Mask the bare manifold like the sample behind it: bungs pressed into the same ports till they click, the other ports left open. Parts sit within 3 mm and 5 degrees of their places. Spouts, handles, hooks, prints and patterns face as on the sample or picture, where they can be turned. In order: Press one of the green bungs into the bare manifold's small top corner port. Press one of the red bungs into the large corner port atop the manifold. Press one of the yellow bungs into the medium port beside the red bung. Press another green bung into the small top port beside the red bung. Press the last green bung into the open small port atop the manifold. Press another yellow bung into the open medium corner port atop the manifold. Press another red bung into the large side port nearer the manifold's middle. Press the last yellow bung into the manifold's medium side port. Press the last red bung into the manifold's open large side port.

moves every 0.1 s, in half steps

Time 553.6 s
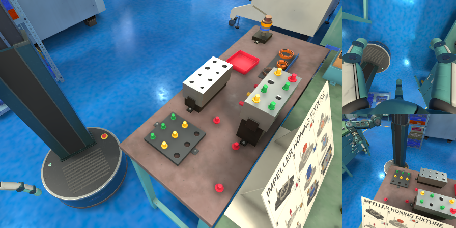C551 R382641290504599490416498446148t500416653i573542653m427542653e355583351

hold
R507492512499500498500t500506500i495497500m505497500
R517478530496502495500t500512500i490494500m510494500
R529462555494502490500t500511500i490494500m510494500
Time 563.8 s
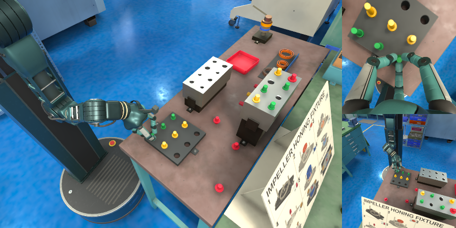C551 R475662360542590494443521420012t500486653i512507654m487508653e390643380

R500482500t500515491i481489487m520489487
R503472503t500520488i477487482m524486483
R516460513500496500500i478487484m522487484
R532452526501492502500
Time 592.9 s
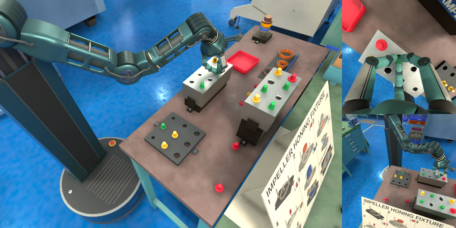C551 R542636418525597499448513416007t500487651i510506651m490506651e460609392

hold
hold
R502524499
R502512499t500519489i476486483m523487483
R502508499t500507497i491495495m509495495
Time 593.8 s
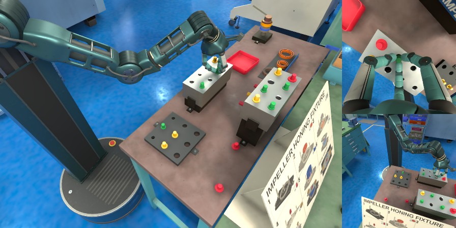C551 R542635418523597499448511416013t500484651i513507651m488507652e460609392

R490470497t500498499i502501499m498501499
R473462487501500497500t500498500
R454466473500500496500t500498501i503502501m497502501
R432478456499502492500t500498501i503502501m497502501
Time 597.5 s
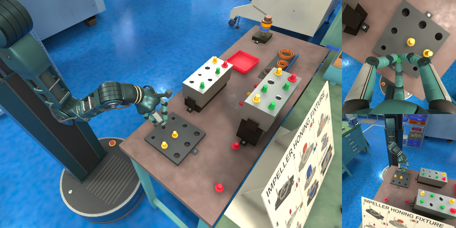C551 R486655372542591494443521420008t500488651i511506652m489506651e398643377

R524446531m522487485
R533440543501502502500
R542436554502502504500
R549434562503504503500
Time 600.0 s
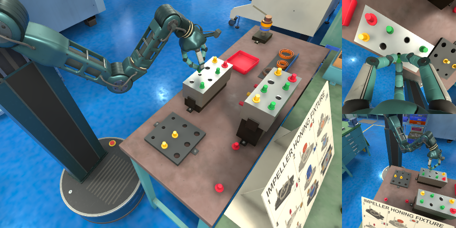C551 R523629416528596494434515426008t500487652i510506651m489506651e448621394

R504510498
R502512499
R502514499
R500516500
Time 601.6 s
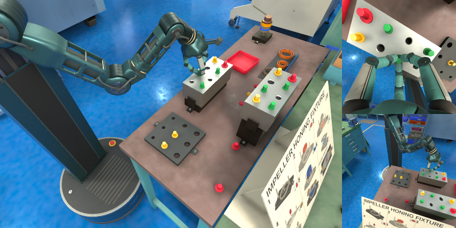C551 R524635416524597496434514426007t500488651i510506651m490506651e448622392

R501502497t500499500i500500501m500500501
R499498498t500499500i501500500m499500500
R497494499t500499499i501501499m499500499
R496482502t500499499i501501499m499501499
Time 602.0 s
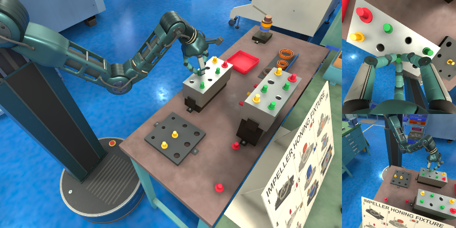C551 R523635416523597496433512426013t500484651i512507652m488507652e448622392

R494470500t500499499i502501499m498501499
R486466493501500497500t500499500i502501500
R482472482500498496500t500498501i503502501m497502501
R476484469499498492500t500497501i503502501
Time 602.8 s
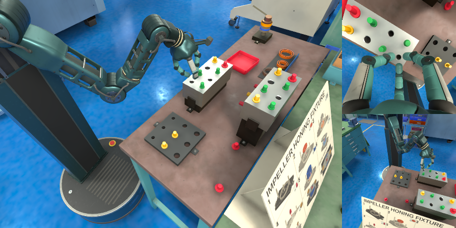C551 R515629405531595497436518425022t500480652i517510652m483510652e442628385

R453536418495496489500
R453542416496496491500
R452544414497496493500
R454548413498496494500
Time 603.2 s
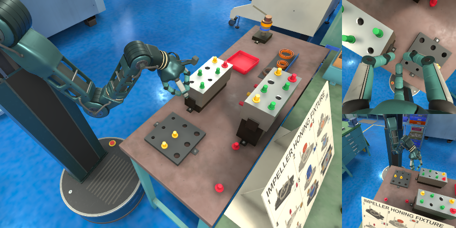C551 R505637386539592496441522422023t500480652i517510652m483510652e426636377

R455550417496498495500
R460550423497498497500
R464548428497498499500
R471544439497498499500
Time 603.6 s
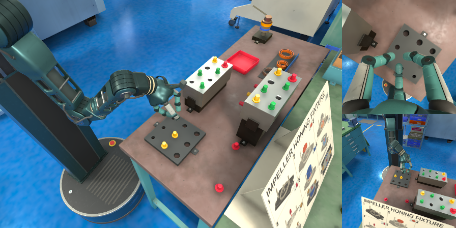C551 R496647370542591495443522421023t500480652i517510652m483510652e413641373

R477540449
R486532465498498501500
R493524477
R500518489
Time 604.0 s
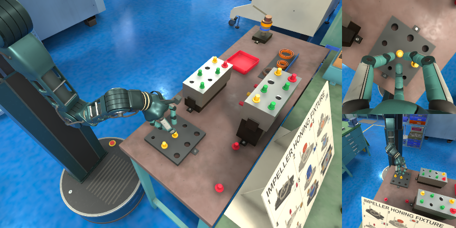C551 R493654362542590495444522420023t500480652i517510652m483510652e408642372

R505514496
R504510500
hold
hold
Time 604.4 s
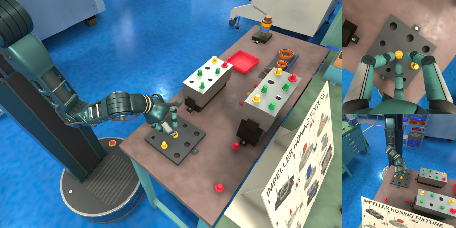C551 R493656361542591495444522420023t500480652i517510652m483510652e407642372

hold
R504510500
R509518501498502501500
R512524502
R511524500t500502500i499499500m502499500
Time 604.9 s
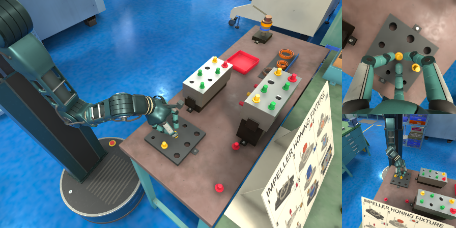C551 R495659361542591494443521420023t500480652i517510652m483510652e407642373

R506518500t500505500i497498500m504498500
R504510500m504498500
Rt500505500i497498500m504497500
Rt500505500i497498500m504497500
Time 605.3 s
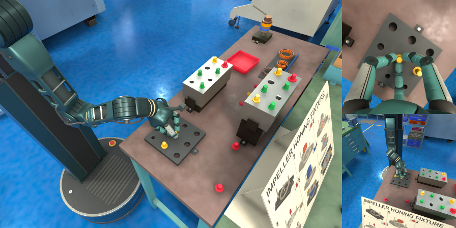C551 R496662361542591494443521420014t500485652i514508652m487508653e407642373

R500496500t500505500i497498500m505497500
R500492500t500505497i494497497m507496496
R500482500t500514491i481489488m519489487
R500472500t500523485i471483477m529483476
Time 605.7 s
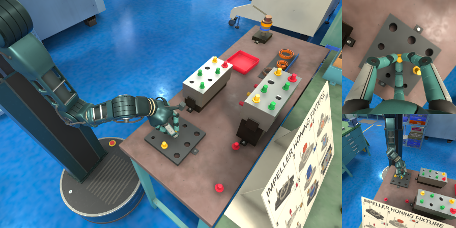C551 R496660361542591494443521420010t500488652i513507652m489506652e407642373

R503462507t500525484i469482475m531482474
R508458519500498500500
R512454534i470483476
R516450545501496502500t500523485
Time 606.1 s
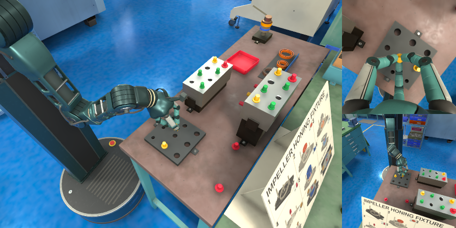C551 R497652365542591494444521420008t500489651i512507651m490506651e412641372

R519446557502496504500
R522444564502496504500
R525444572502496504500
R527446576502496506500
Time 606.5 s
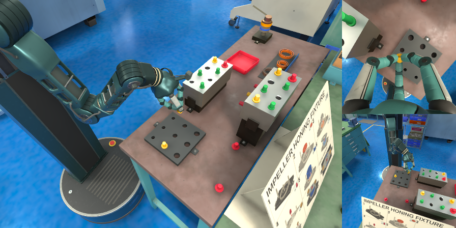C551 R502641378540592496446520418008t500489651i512507651m490506651e423638373

R529448577500494506500
R529452577501494508500
R528458575501496508500
R526466569501496508500
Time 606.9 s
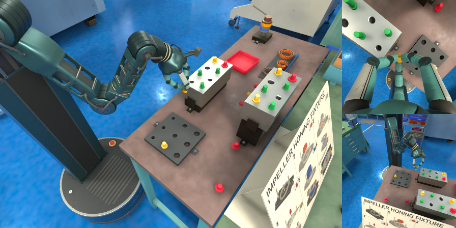C551 R507631394535594497447517417007t500489651i512507651m490506651e437631379

R525474561501496508500
R520482550501498508500
R517490536502498506500
R512500523502498504500
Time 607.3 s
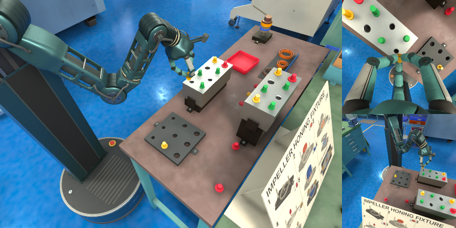C551 R512627405529596499448515416007t500489651i512507651m490506651e445626385

R508506510
R505508502
R502508499
hold
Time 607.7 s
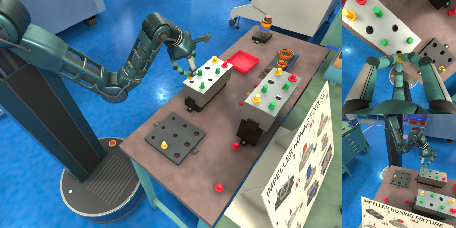C551 R513628406529596499449514415007t500489651i512507651m490506651e445625386

hold
hold
R504502500
R507504501
R507508501
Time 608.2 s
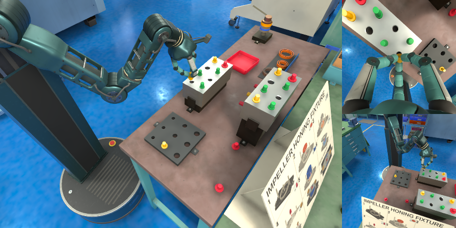C551 R514629406529596499449515415007t500489651i512507651m490506651e445626386

R504510500
R502514499i470482476m530484475
R502514499
R502516499
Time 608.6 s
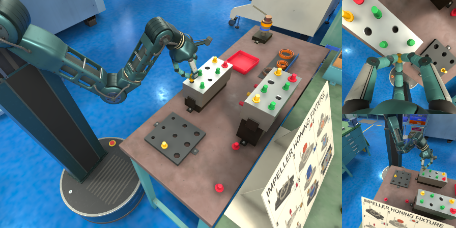C551 R514631406529596499449515416007t500489651i512507651m490506651e444626385

R500516500
R500520500498500501500
R500524500499500503500
R500530500500500506500i470482476m530484476
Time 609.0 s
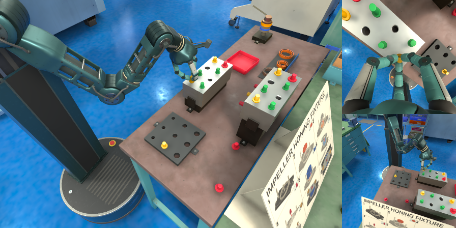C551 R514634406529596499449514415007t500489651i512507651m490506651e442627385

R502534499499500509500i470482476m530484476
R502540499500500511500
R502544499500502511500
hold
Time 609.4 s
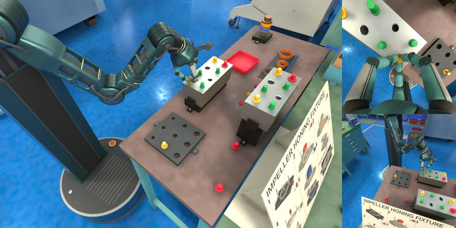C551 R514636407526596499448514416007t500489651i512507650m490506651e443627385

R501536497499500507500
hold
hold
R502524499
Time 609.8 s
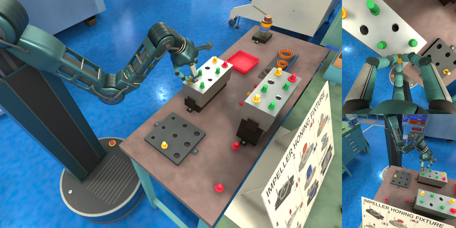C551 R514636407526597499448514416007t500489651i512507650m490506651e443627385

R502512499t500518489i477487484m523487483
R502506499t500506497i491495496m509495495
R500502500t500499500i500500501m501500500
R500498500t500499500i501500500m499500500
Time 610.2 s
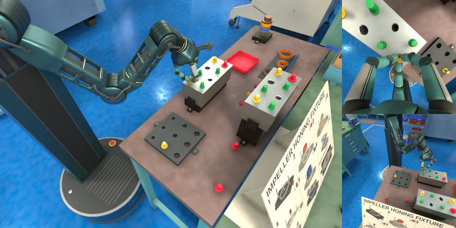C551 R515635407524597499448512416009t500488651i512507651m489506651e444626385

R498494501t500499499i501501499m499500499
R496482500t500498499i501501499m499501499
R493470499500502500500t500498499i502501499m498501499
R495464489503508497500t500498500
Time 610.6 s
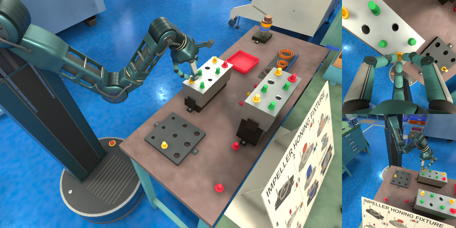C551 R514632406523597499447512416014t500485650i515508650m488507651e445625386

R502468473507516495500t500497501i501501501m496502501
R513474453510526494500t500496502i501501502
R526482436513532490500i501501502m497502502
R536494418515536489500m498501501
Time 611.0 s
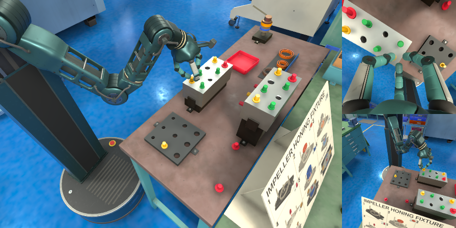C551 R516626398528596501435520427021t500481652i517510652m484509652e446625382

R542506407515536489500
R548518400513538490500t500499500i501500500
R552528401513538490500
R553540403514538492500
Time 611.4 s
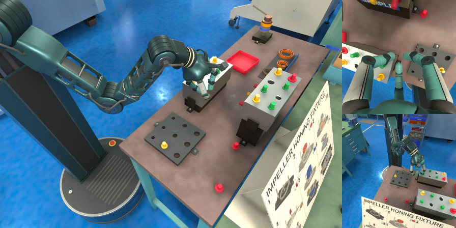C551 R526629378535594503420531449023t500480652i517510652m483510652e444626373

R553550407514538492500
R553558413513538495500
R551566419513538495500
R553572424513536495500
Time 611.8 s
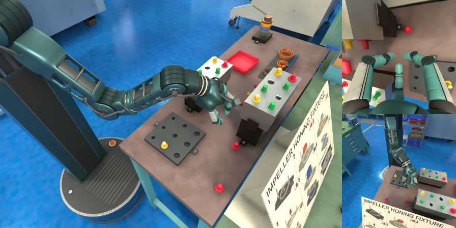C551 R537640360539592502411538476023t500480652i517510652m483510652e443626367

R552578431513532495500
R547570446509524496500
R539558463505516496500
R525538481501508497500
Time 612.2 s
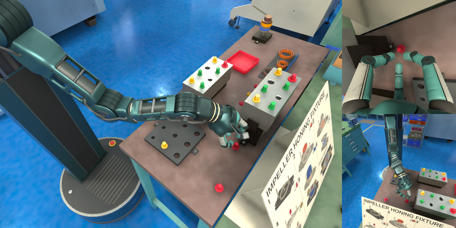C551 R547655348541591502409541495023t500480652i517510652m483510652e445624363

R511522495
R505508502
R502504504
hold
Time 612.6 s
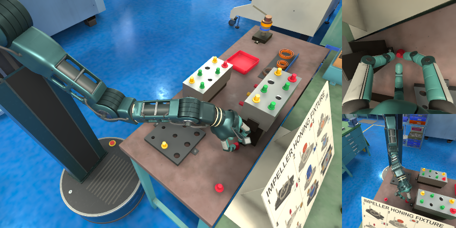C551 R549658347542591501409542496023t500480652i517510652m483510652e446623363

R500502500
hold
hold
R504510500
R507520501502500499500
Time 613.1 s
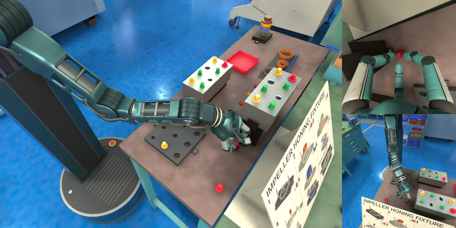C551 R549658347542591501409542496023t500480652i517510652m483510652e446623363

R509524501
R511524500t500502500i498499500m502499500
R508518499t500504500i496498500m504497500
R504510500t500504500i496498500
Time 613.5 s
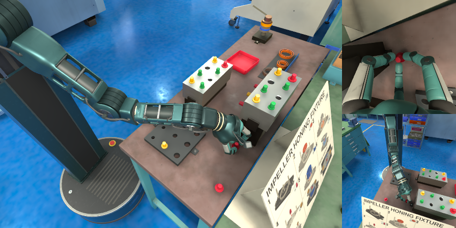C551 R551663347542591502409542496021t500481652i517510652m484509653e447622363

R503502501t500504500i496497500m505497500
Rt500501500i498499499m502499499
R500500500t500510495i486492492m514492492
R497496499t500519489i474485482m526485482
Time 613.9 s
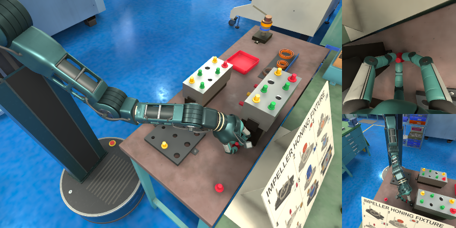C551 R551663348542591502409542496011t500485652i512507652m488507652e447622363

R493484499t500520488i474485481m526485480
R487474499t500515492i480488486m520488485
R478470500494498500500t500515492m521488485
R471470503487494501500i479488485
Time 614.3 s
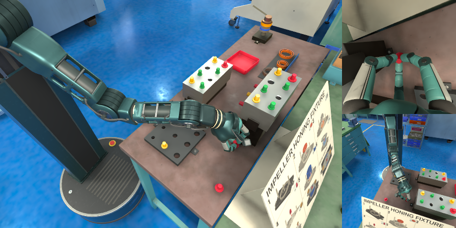C551 R549659347542591501409542495008t500487650i511506651m490506651e445624364

R467468515479490502500t500516491i478487484m522487484
R465464525473488502500
R459460538467488503500t500518490i476486482m524486482
R454458545463486504500t500520488i473485479m527485479
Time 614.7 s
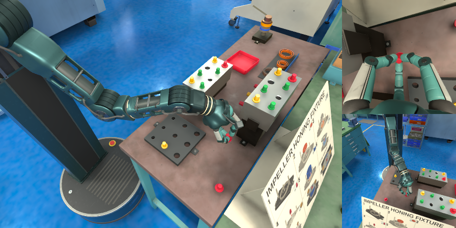C551 R541652352542590487410539481008t500487650i511506651m490506651e440628368

R452456556462486503500t500521487i472484477m528484477
R448454564462486503500
R445452572462486503500
R441450578462484503500
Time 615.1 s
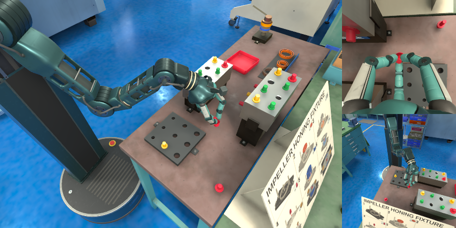C551 R532643362543585470412531464007t500488650i511506651m490506651e434633377

R439452583463484500500
R437454588462484498500
R438458592462484498500
R441462598462484498500
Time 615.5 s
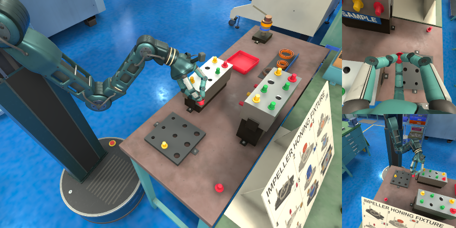C551 R518632381549573451418519446007t500488650i511506651m490506651e426636387

R444470601464484495500
R450478605465484493500
R456492609465482493500
R466508611465482493500
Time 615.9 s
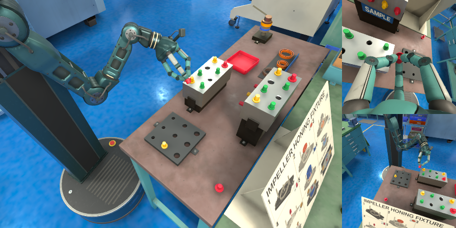C551 R508627400557558442425508434007t500488650i511506651m490506651e418637396

R483526611466480490500
R497542605467480488500
R511556595467480488500
R521564584467480488500
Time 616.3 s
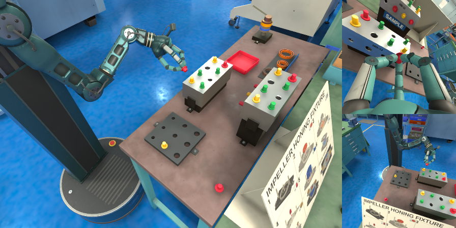C551 R506634424570535438436494424007t500488650i511506651m490506651e413638401

R529566572469478487500
R532566558471478488500
R533560543471478488500
R533550528474480489500
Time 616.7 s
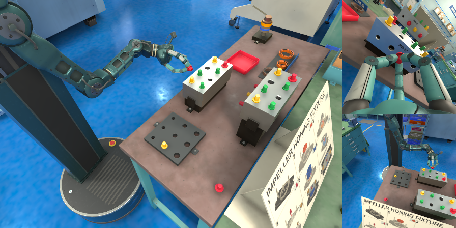C551 R512646437581515444446481418007t500488650i511506651m490506651e414637404

R529536514482484492500
R524522505489490494500
R517512500495494498500
R513504495
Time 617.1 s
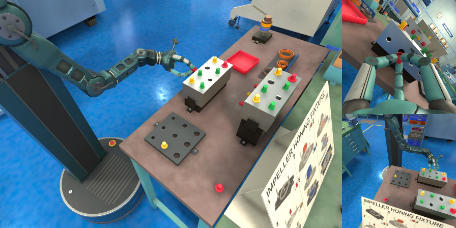C551 R517651439586505449452475416007t500488650i511506651m490506651e416636404

R507500495500500500500
R503500497
Ri472484477m528484476
hold
